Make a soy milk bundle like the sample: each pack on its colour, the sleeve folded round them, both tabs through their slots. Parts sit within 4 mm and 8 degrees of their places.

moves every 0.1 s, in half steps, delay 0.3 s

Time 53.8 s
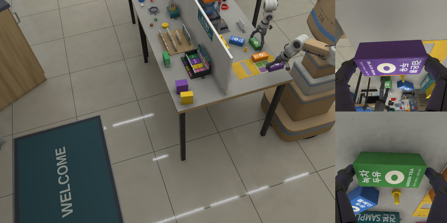C554 R644888677481598492535500406107t500438647i500562647e665793729 L658866599488592537404499471098t500557646i500443647e710790542

Rt500502501i500491502
R502492499t500506502i500486502
R502470499i500488502
R501442497500496500500t500512500i500485500
R503416486502486499500t500512500i500486500
R508406468503470497500t500511500
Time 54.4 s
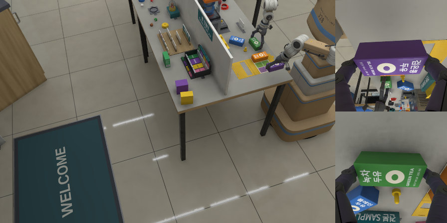C554 R644886677481598492535499406100t500440647i500556648e665792729 L658866599488592537404499471098t500557646i500443647e710790542

R508436440505446496500
R511472418505426496500t500509501i500485501e493476428
R512496409505418496500
R510500409501418497500
R513500411499418498500
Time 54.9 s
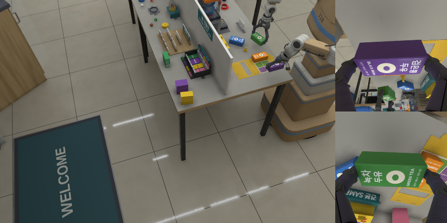C554 R646869665487599489568501427098t500442647i500557647e665781721 L658866599488592537404499471098t500557646i500443647e710790542

R513498411497416499500
R511498411494418500500
R511500418492424501500
R510500433492436503500
R507498453494454502500
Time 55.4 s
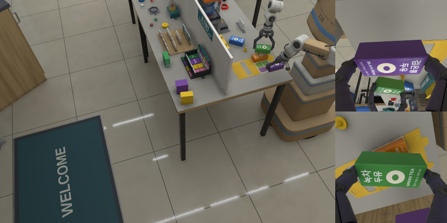C554 R648870640500599484600499495098t500442647i500557647e666781700 L658866598488592537404499471098t500557646i500443647e710790542

R505496477496476501500
hold
hold
hold
hold
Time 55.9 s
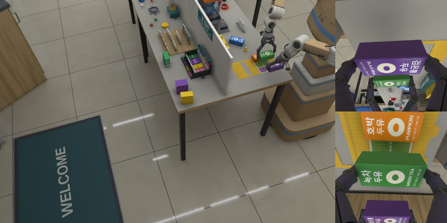C554 R650871629506598481595500530098t500442647i500557647e668782690 L658866598488592537404499471098t500557646i500443647e710790542

hold
hold
R501496504
hold
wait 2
R501520504498500501500
